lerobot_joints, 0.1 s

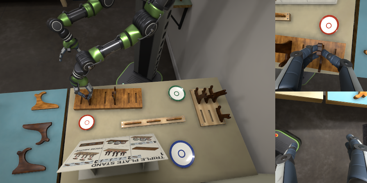R joints 16 2 89 25 -108 30, 486 -283 949, 33 -1 -94, 64 -73 23, 126, tips 0 -75 146, 12 74 147, -12 74 147. L joints -26 27 57 2 -46 142, 659 -10 977, 23 29 -93, 58 -80 -11, 2, tips 0 8 143, 12 -12 147, -12 -11 147. Torso joints 838. Base. Camera 836 407 1759, -41 -21 -89, -52 86 4
{"right_j1.pos": 16.5, "right_j2.pos": 1.8, "right_j3.pos": 89.4, "right_j4.pos": 24.7, "right_j5.pos": -107.6, "right_j6.pos": 29.8, "right_grip.pos": 100, "right_thumb_x.pos": 0.0, "right_thumb_y.pos": -74.8, "right_thumb_z.pos": 145.6, "right_index_x.pos": 11.5, "right_index_y.pos": 73.6, "right_index_z.pos": 146.7, "right_middle_x.pos": -11.5, "right_middle_y.pos": 73.6, "right_middle_z.pos": 146.7, "left_j1.pos": -26.0, "left_j2.pos": 27.2, "left_j3.pos": 57.1, "left_j4.pos": 2.2, "left_j5.pos": -45.7, "left_j6.pos": 142.5, "left_grip.pos": 2, "left_thumb_x.pos": 0.0, "left_thumb_y.pos": 8.0, "left_thumb_z.pos": 143.4, "left_index_x.pos": 11.5, "left_index_y.pos": -11.6, "left_index_z.pos": 147.0, "left_middle_x.pos": -11.5, "left_middle_y.pos": -11.3, "left_middle_z.pos": 146.8, "t1.pos": 838.2, "forward.pos": 0.0, "left.pos": 0.0, "turn_left.pos": 0.0}

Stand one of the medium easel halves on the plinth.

{"right_j1.pos": 16.5, "right_j2.pos": 1.8, "right_j3.pos": 89.5, "right_j4.pos": 24.8, "right_j5.pos": -107.7, "right_j6.pos": 29.8, "right_grip.pos": 100, "right_thumb_x.pos": 0.0, "right_thumb_y.pos": -74.8, "right_thumb_z.pos": 145.6, "right_index_x.pos": 11.5, "right_index_y.pos": 73.6, "right_index_z.pos": 146.8, "right_middle_x.pos": -11.5, "right_middle_y.pos": 73.6, "right_middle_z.pos": 146.8, "left_j1.pos": -25.8, "left_j2.pos": 27.1, "left_j3.pos": 56.6, "left_j4.pos": 2.7, "left_j5.pos": -45.8, "left_j6.pos": 142.2, "left_grip.pos": 0, "left_thumb_x.pos": 0.0, "left_thumb_y.pos": -20.3, "left_thumb_z.pos": 125.7, "left_index_x.pos": 11.5, "left_index_y.pos": 15.8, "left_index_z.pos": 132.7, "left_middle_x.pos": -11.5, "left_middle_y.pos": 15.0, "left_middle_z.pos": 133.5, "t1.pos": 837.6, "forward.pos": 0.0, "left.pos": 0.0, "turn_left.pos": 0.0}
